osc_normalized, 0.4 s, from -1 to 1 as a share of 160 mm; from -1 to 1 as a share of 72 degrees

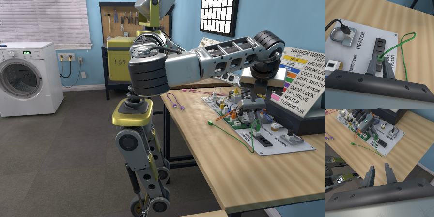R 415 -320 274, 26 52 -81, 90 -44 0, 28. L 524 -75 57, 15 -66 -74, -98 -22 0, 17. Base. Camera 133 -990 515, -3 92 -39, 100 3 0

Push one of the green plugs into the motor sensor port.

[0.000, 0.000, 0.000, 0.000, 0.000, 0.000, 0.49, 0.008, -0.024, -0.091, 0.016, -0.003, 0.000, 1.00, 0.000, 0.000, 0.000]
